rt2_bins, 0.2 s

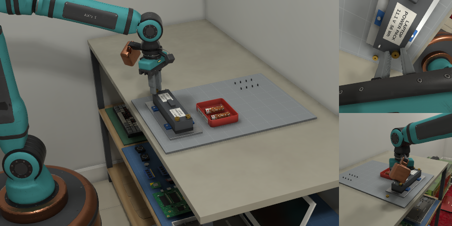R 559 -10 74, 1 0 -100, -59 -81 -1, 22. Camera 541 -1786 898, 3 89 -46, 100 -7 -7

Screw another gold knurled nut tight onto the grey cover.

0 128 129 128 128 128 100 255
